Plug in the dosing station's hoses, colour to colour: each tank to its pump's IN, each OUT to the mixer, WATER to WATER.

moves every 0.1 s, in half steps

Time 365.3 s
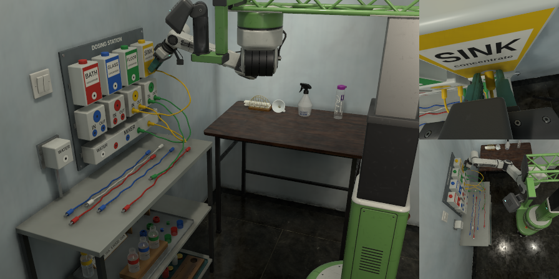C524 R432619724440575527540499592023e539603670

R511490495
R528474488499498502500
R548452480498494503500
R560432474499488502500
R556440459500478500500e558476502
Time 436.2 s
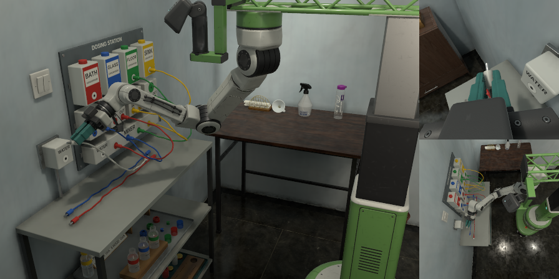C524 R385637569437551441432500573013e496644627

R488382479488520514500
R490382480488520514500
R490384480491520513500e463478493
R490384480492520514500e459474493
R490382480491520516500e455472488
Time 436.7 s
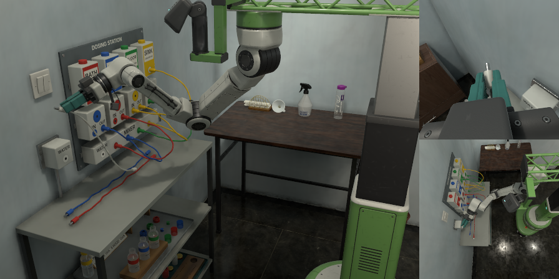C524 R382609564423539449445500583014e487639624

R490382480490520515500e452468485
R490382483491520516500e448462483
R490382483493520517500e445458481
R492388484494522515500e445456478
R499412494495524511500e455462478
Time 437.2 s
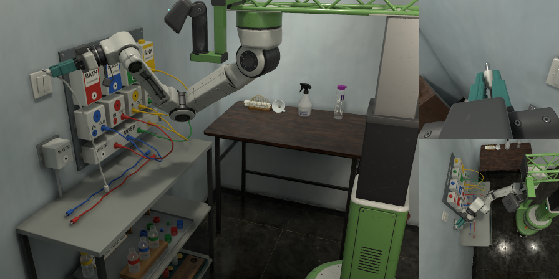C524 R379576559409522465464500593014e473629619

R507444510498524506500
R519498528500524497500
R529544543503522490500
R534580552504520483500
R535596554505518479500e549550508
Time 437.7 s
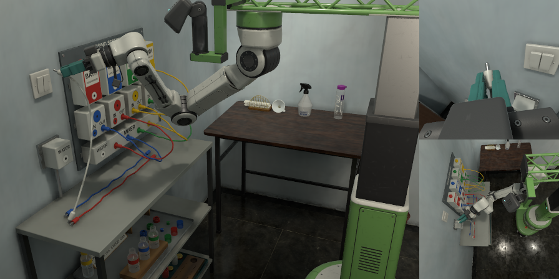C524 R386583569406529484483500599014e474631617

R535604554503516478500e554552507
R535604554503516478500
R535604554503516478500
R535602554502516477500
R536602553501514478500
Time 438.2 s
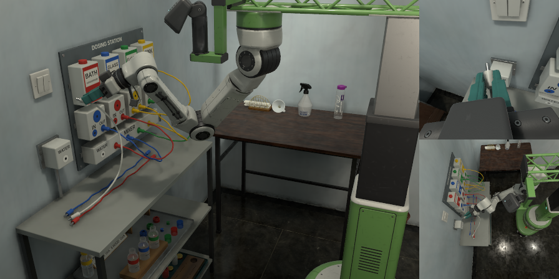C524 R395611584412548498497500600014e490646616

R537602551501514478500e566546483
R538602554499516477500e566542480
R538602554499516477500e563540474
R536602553498516479500e562538465
R535600554498516479500e558534463
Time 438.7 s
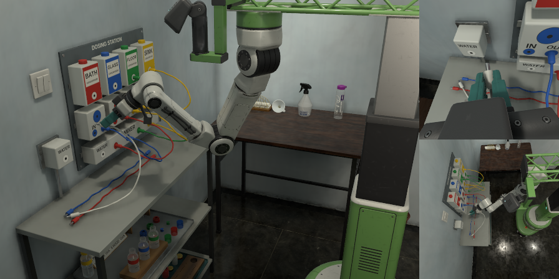C524 R405638598423564508511500599014e508658609

R532600555498516479500e553528459
R527600559498518482500e548524460
R516598563498520486500e539518466
R505594570498522489500
R489588573499522494500
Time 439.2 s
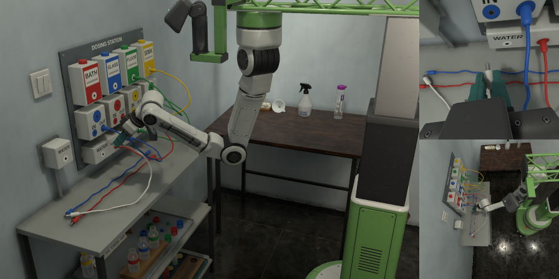C524 R409665615435574519529500596014e519664600

R473580572500522497500
R460570563500518500500
R455558549500512500500
R461540531
R470524518
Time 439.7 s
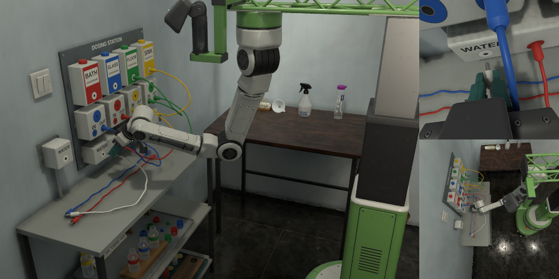C524 R400681628439575526539500592014e516662604

R484510508
hold
hold
hold
R498500499
R497500500
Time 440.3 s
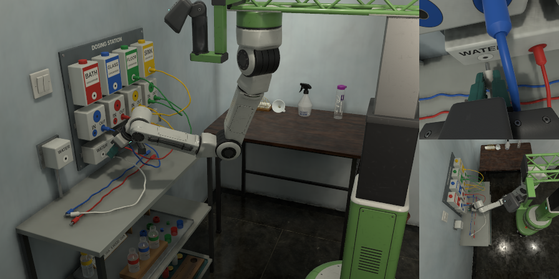C524 R398681629438574526539500592014e515661605

R492500501500502500500
R485500504
R484500506502502501500
R485500507
R484500506
